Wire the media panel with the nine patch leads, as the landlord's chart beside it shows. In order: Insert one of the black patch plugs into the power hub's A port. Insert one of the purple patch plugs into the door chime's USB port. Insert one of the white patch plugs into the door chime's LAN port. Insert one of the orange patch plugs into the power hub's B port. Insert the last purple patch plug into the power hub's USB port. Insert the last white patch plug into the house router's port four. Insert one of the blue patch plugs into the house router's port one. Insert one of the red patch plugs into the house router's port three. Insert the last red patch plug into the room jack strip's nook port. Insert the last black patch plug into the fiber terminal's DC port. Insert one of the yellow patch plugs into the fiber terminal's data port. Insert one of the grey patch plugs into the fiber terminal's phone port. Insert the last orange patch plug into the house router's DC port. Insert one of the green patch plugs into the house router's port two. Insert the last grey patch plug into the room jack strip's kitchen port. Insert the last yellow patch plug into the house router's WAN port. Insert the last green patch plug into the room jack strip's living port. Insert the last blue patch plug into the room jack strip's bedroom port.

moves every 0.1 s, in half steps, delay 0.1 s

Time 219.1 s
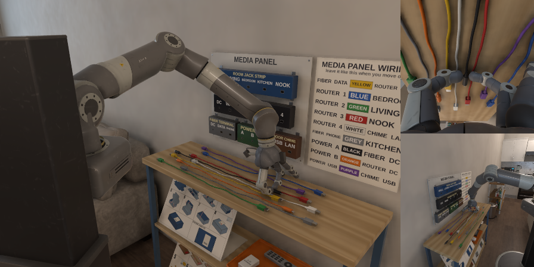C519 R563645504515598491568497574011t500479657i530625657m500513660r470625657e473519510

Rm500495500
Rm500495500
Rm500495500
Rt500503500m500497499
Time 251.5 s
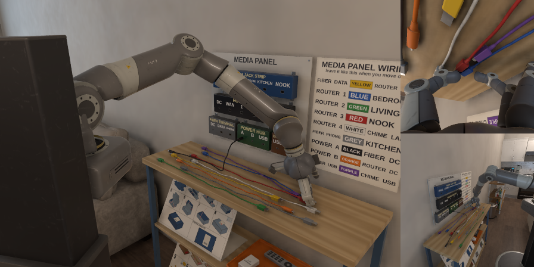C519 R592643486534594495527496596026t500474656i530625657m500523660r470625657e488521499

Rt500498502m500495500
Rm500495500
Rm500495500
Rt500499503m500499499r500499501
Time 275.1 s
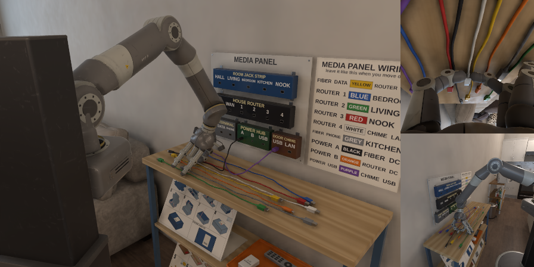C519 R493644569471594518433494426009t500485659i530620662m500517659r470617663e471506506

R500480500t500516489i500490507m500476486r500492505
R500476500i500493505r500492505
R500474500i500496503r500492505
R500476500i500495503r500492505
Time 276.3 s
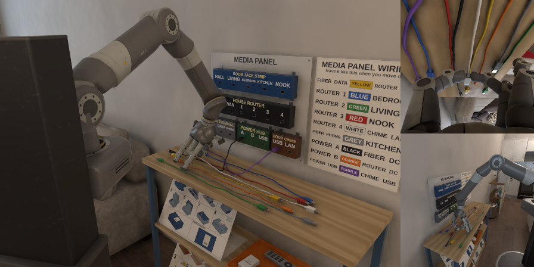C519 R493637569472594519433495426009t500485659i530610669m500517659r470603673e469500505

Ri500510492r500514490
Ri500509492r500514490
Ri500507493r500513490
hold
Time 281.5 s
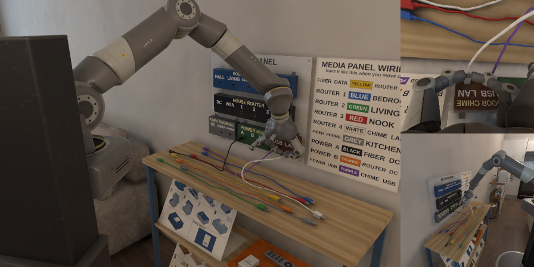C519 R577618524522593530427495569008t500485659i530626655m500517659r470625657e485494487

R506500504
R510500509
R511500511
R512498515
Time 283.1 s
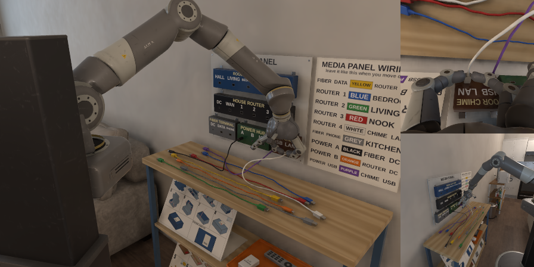C519 R579618525522593530427495568013t500483658i530626655m500519660r470622659e486496487

Rr500503497
Rt500496500i500501500m500499500
R497494497t500499500i500500501m500497500
R483462485r500504497
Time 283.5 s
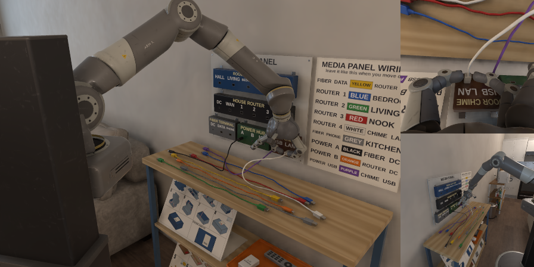C519 R579618525522593530427495568019t500479658i530627655m500521660r470622660e486496488

R470432471500502500500
R467442459498514501500r500502498
R469474454497526503500e466462494
R480498460498532505500e474480504
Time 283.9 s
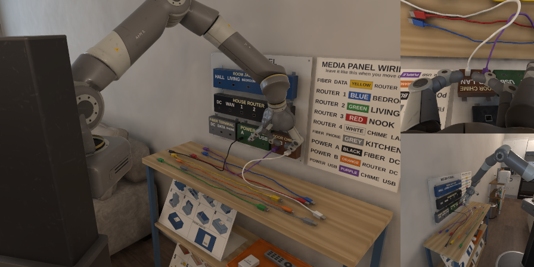C519 R573607518524593528432495573017t500479658i530625656m500519660r470625657e480486485

R488508464496536506500e479496517
R490510468495536504500
R490512469495536504500
R492512469497536503500
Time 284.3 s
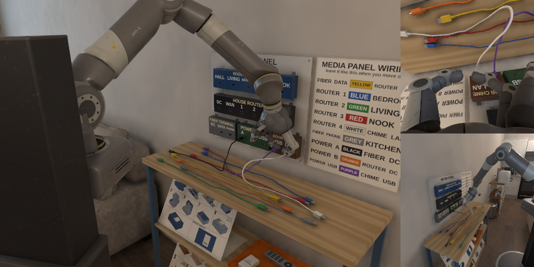C519 R571609510527594519454495589016t500479658i530625657m500519660r470624657e475483487

R492512469497534503500
R490512469498534505500
R492510469498536505500
R492510469498536505500
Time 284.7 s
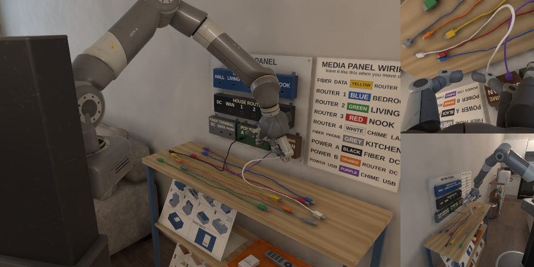C519 R569611503528595511480495598016t500479658i530625657m500519660r470624657e471485492

R490512469498534505500
R492512469500534504500
R491512467500534504500
R491512467500536504500
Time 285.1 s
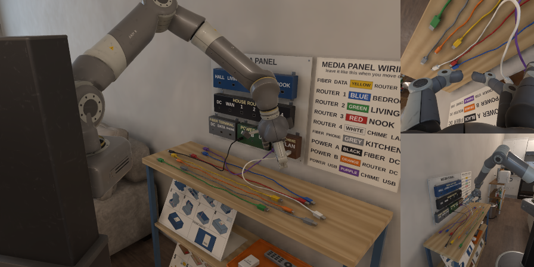C519 R567614496526596503508495600016t500479658i530625657m500519660r470624657e469489496

R492512469500536504500
R492510469500534504500
R490510469500534504500
R490512469500534504500e506512504
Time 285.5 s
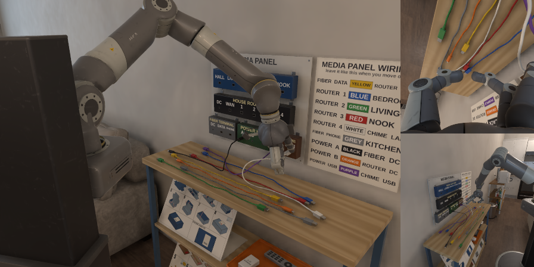C519 R565616489523597496535496594016t500479658i530625657m500519660r470624657e469492499

R492512469502534506500
R493514466502536506500
R492522469501534504500
R493550477501528502500
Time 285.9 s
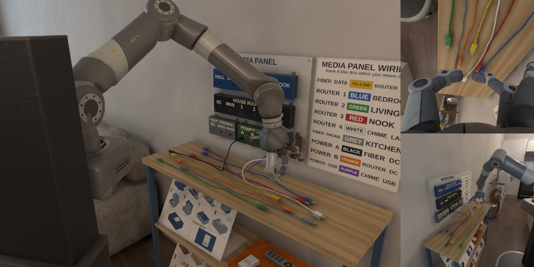C519 R563620481517598492559496581016t500479658i530625657m500519660r470624657e471495500

R495572482501520502500
R498562490501510502500
R499536496
R497516499
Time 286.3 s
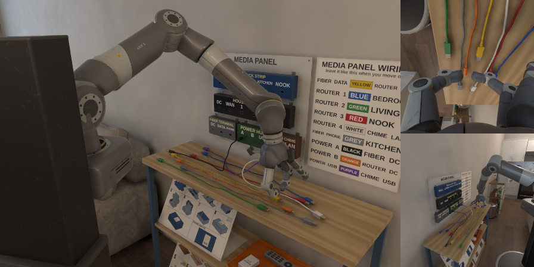C519 R563632478515598490569497572016t500479658i530625657m500519660r470624657e476503502

R498508501
hold
R500500500
hold
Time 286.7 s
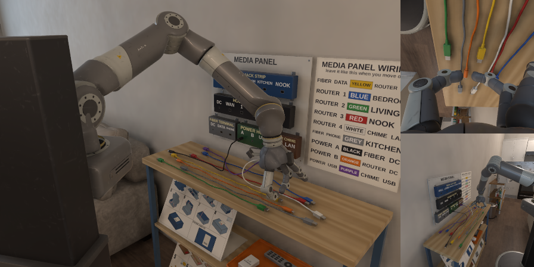C519 R562634478515598490569497573016t500479658i530625657m500519660r470624657e476505502

hold
R510524494500502500500
R518546486
R515548488500502500500
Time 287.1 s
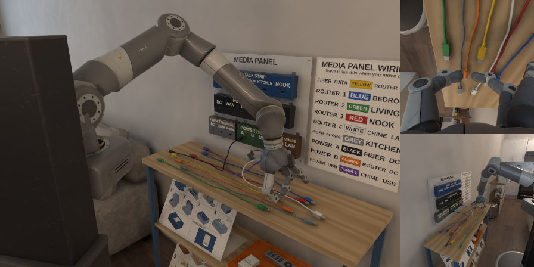C519 R564638477515598490569497572016t500479658i530625657m500519660r470624657e478506502

R508536493
R502522499
R500512500
R500506500
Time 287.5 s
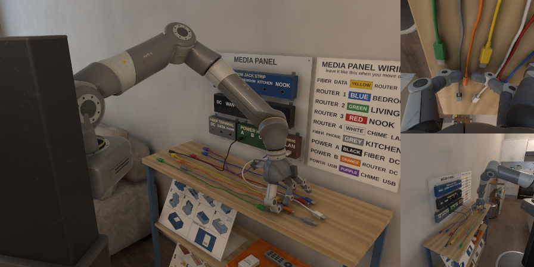C519 R565644476515598490570497572016t500480658i530625657m500519660r470624657e482513502

hold
hold
Rt500503500m500496500
Rm500495500
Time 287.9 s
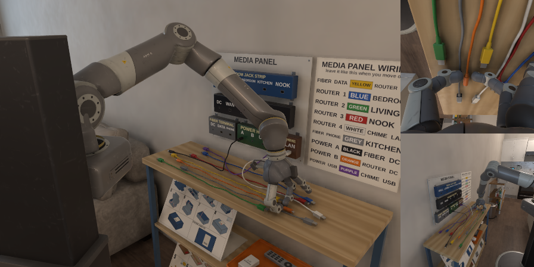C519 R565645476515598490570497572016t500480657i530625657m500519660r470624657e482513502

Rt500499500
R501504502t500498501m500495500
Rm500495500
Rm500495500
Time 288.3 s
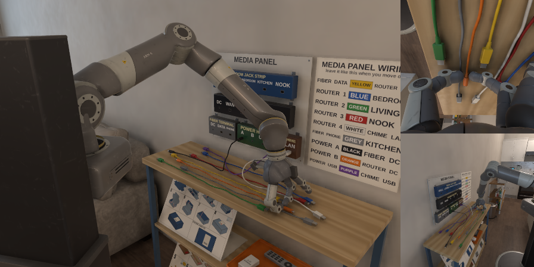C519 R565645476515598490570497572009t500481657i530625657m500513660r470624657e482513501

Rm500495500
Rm500495500
Rm500495500
Rt500503500i500499501m500496498
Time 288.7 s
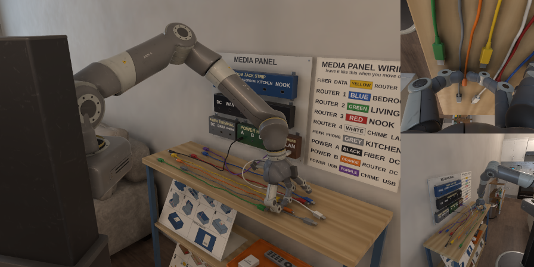C519 R565645476515598490570497572004t500480657i530625657m500507660r470624657e482513502

Rt500510496i500495504m500487491r500494505
Rt500515493i500493506m500479484r500493506
Rt500517492i500493506m500476482r500492506
R500494500i500492506m500475482r500492506
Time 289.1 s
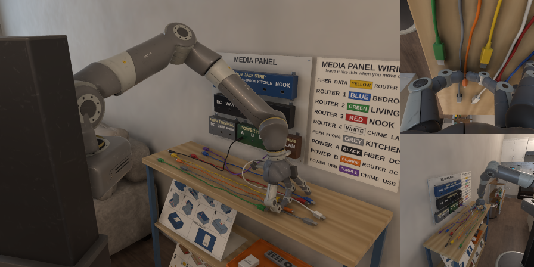C519 R565645476515598490570497572003t500481657i530620661m500507661r470619662e482513502

R500484500t500517491i500492506r500492506
R500478500t500516491i500492506m500476482r500492505
R500476500t500513493i500492505m500480486r500492505
R500474500t500509496i500492505m500485491r500492505
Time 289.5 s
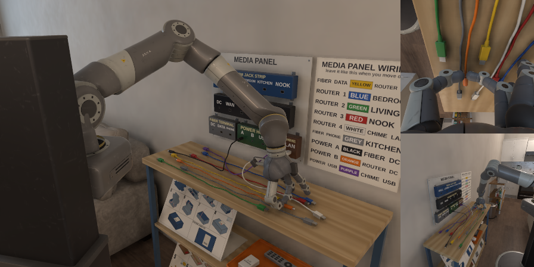C519 R565641476515598490570497572003t500482658i530611668m500508661r470609669e481511501

R500476500i500492505r500492505
R500486500t500509495i500492505r500492504
Ri500493504r500494503
Ri500497502r500496502
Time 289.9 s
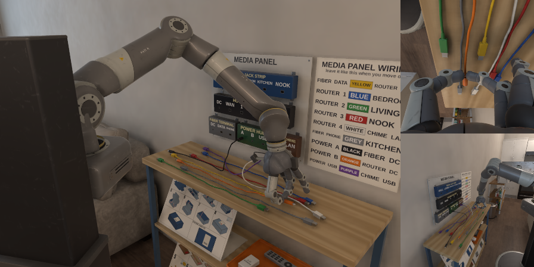C519 R565637476515598490570496572002t500482659i530601674m500507661r470599674e480508501

Ri500499500r500496502
Ri500508495r500508495
Ri500514491r500515492
Ri500514491r500515491
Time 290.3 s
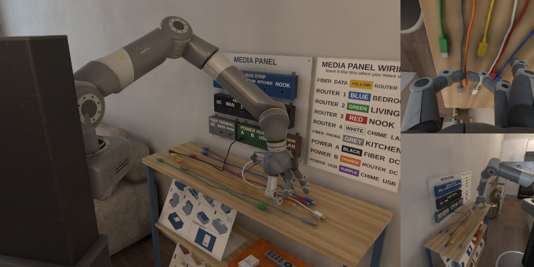C519 R565637476515598490570497572002t500482659i530603672m500507661r470600674e480508501

Ri500514490r500514490
Ri500513489r500513490
Ri500512490r500512490
Rr500508493
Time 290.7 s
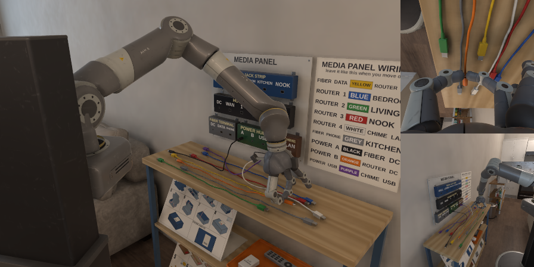C519 R565637476515598490570497572002t500482659i530621660m500507661r470619661e480508501

Rr500505496
hold
hold
R519502504500498500500
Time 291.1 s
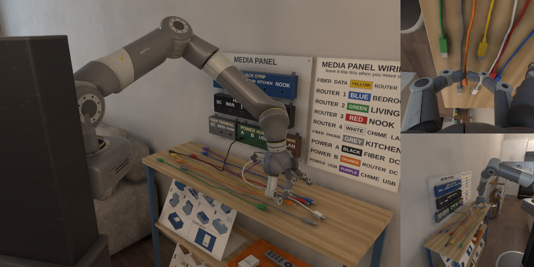C519 R565637476515598490570497572002t500482659i530627655m500507661r470627655e480508501

R533508509500494500500e524516489
R526528507
R509542501
R500530500
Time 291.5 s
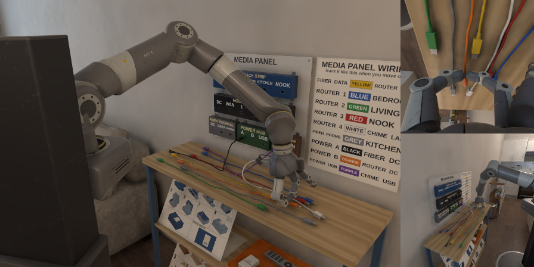C519 R570642477515598490568497574002t500482659i530627655m500507661r470626656e483512500

R498510501
R500500500
hold
Rt500507496m500489494
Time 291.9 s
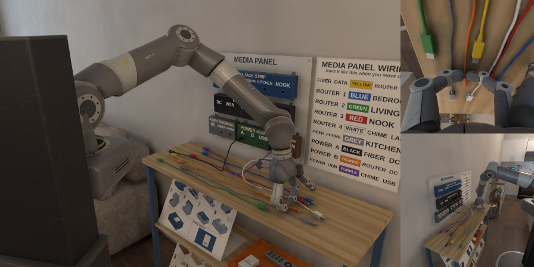C519 R570644477515598491568497573002t500482659i530627655m500507661r470626656e484514500

Rt500502499m500496498
Rt500499500m500501500
Rt500498500m500502500
Rt500496500m500504500
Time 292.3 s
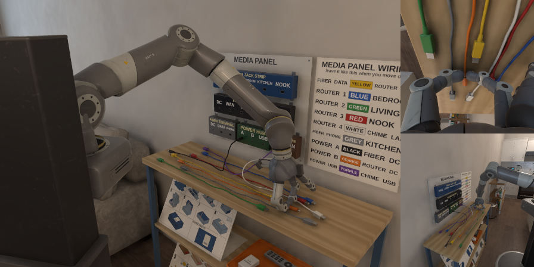C519 R570644477515598491568497573003t500481659i530627655m500507661r470626656e484514500

Rt500493500m500511500
Rt500494499i500499501m500512499r500499501
Rt500499499i500498502m500508499
hold
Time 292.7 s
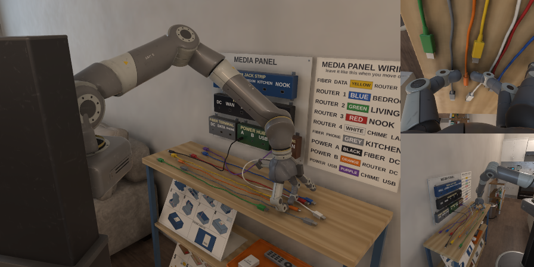C519 R570644477515598491568497573020t500475659i530626655m500518661r470626656e484514500

hold
hold
Rt500501500
R498496501
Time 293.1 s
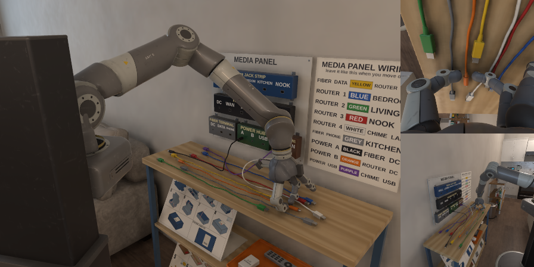C519 R570644477515598491568497573020t500477658i530625657m500520660r470625657e484514500

R494470502500494500500
R491448504500490500500
R490452506500490500500
R490472506500492500500
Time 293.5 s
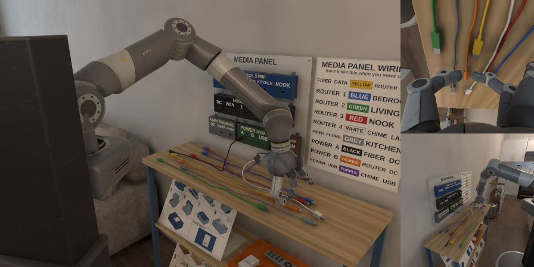C519 R569637478516598492564496577019t500477658i530625657m500520660r470625657e482510500

R495486504
R498492501500498500500
hold
R498500501
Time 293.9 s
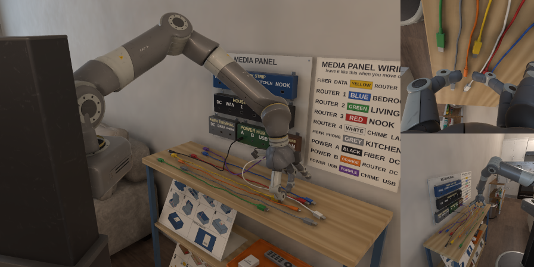C519 R568634478516598492561496579019t500478658i530625657m500520660r470625657e480506500

hold
hold
hold
R509524495t500501499i500499501m500498499r500499501
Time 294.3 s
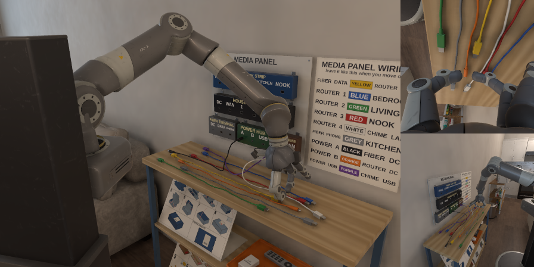C519 R568634479516598492561496579019t500478658i530625657m500520660r470625657e480506500

R513546491t500504498i500496503m500494497r500497503
R512550491t500502499i500499500m500498499r500499500
R507536497500500500500t500503499i500496503m500495498r500498502
R502522499t500500501i500503498m500502502r500502498
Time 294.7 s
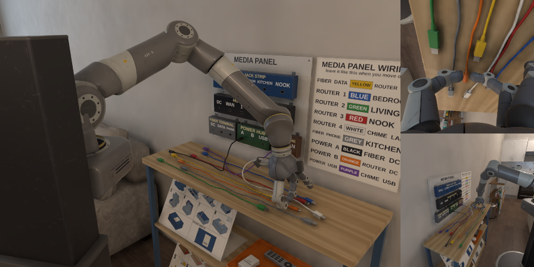C519 R570643477516598492562497579014t500480657i530622659m500516659r470623659e484512500

R500512500
hold
R499502498r500503497
Rt500499500m500501500
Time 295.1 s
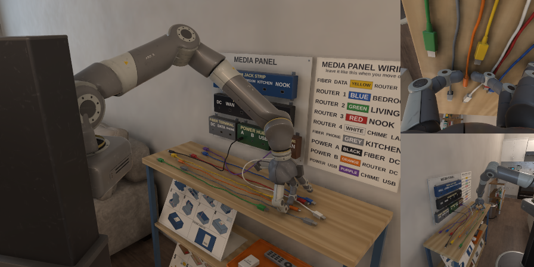C519 R570645477516598492562497579015t500480658i530625657m500518660r470622660e485514500

hold
hold
R500502500t500499501
R500504500
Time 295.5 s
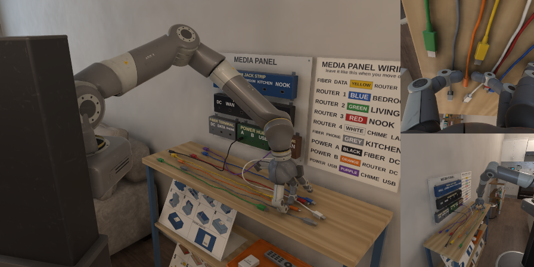C519 R570645477516598492562497579016t500480657i530625657m500518660r470622659e485514500

hold
hold
Rt500504501m500495500r500503497
hold
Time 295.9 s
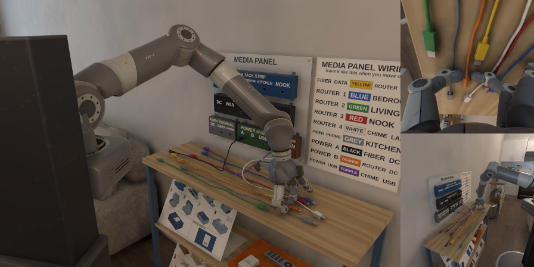C519 R570645477516598492562497579016t500480657i530625657m500518660r470622659e485514500

Rt500504501m500495500
Rt500504500m500495500r500503497
Rt500504500m500495500
Rt500504500m500495500
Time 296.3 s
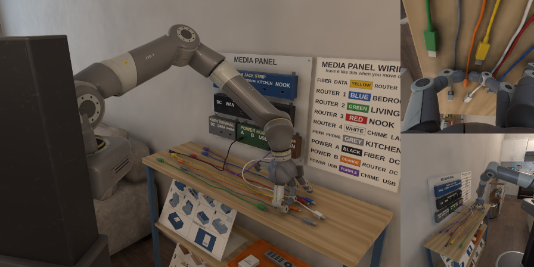C519 R570645477516598492562497579005t500484658i530625657m500512660r470621660e485514500

Rt500499500m500499499
Rt500506497i500498502m500490494r500502498
Rt500511493i500494505m500481488r500498501
Rt500516491i500491508m500476484r500495504
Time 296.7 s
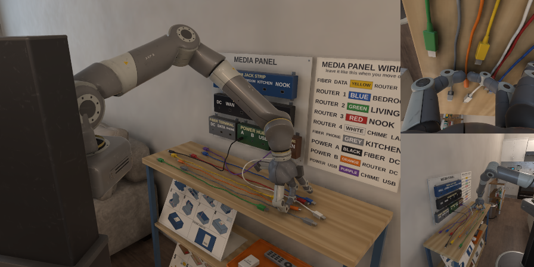C519 R570645477516598492562497579000t500485658i530624658m500508659r470620661e485514500

R501498502t500515491i500492506m500478485r500494505
R500488500t500515491i500492506m500477484r500495503
R500480500t500515491i500492506r500496502
R500474500t500514492i500492505m500479486r500496502
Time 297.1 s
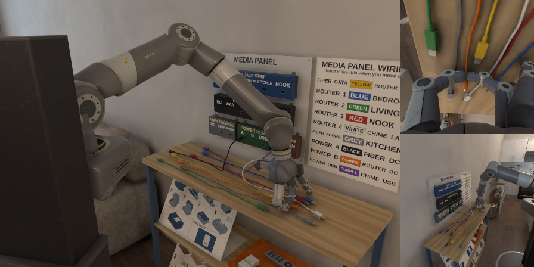C519 R570644477516598492562496579000t500486657i530615665m500508659r470610669e485513500

R500474500t500511494i500492505m500483490r500492505
R500476500t500507496i500492505m500488493r500492505e496482495
R500482500i500492505m500488493r500492505
Ri500492505
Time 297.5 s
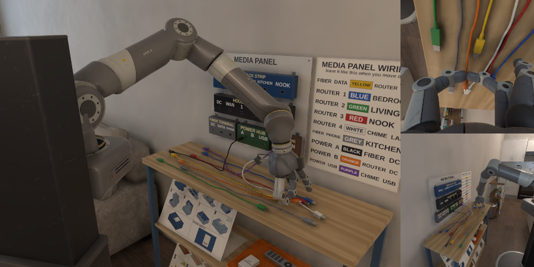C519 R570638477516598492562496579000t500486658i530605671m500508660r470602673e483510499

Ri500494503r500498501
hold
hold
Ri500514492r500511493
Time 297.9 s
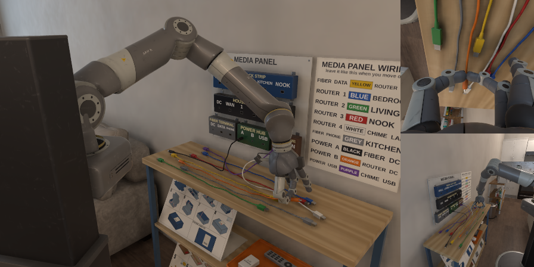C519 R570638477516598492562497579000t500486658i530598675m500508660r470599675e483509499

Ri500515491r500515491
Ri500514491r500514491
Ri500514490r500513490
Ri500513489r500510492
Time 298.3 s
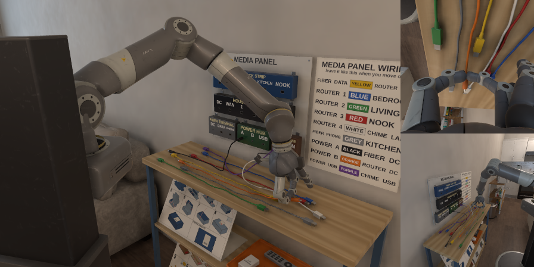C519 R570638477516598492562497579000t500486658i530613666m500508660r470614666e483509499

Ri500510491r500511491
hold
hold
hold
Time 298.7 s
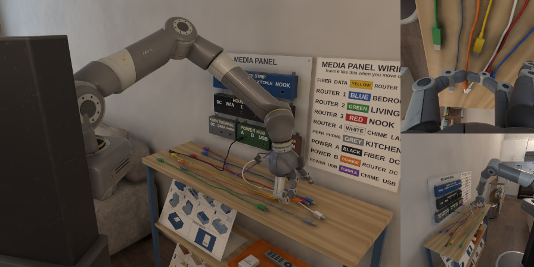C519 R570638477516598492562497579000t500486658i530621660m500508660r470625656e483509499

R499454503
R497410508500498500500
R488398520500492500500
R483416532501486502500
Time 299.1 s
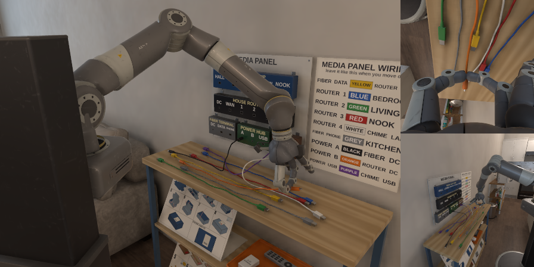C519 R569625478516598492560496580000t500486658i530621660m500508660r470626656e479503499

R476446550501476502500
R472474560501468502500
R468492562499464503500e475480503
R470498561499464503500
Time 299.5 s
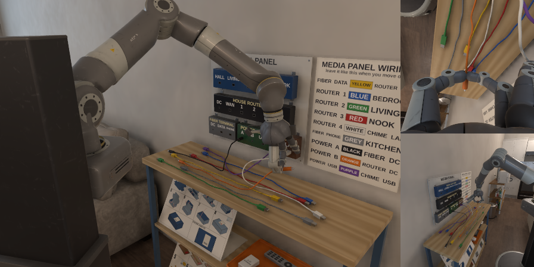C519 R564615489517599496543496590000t500486658i530621660m500508660r470626656e471494499

R470500561501466502500
R467500560503466501500
R468500562503464501500
R470500561501464502500
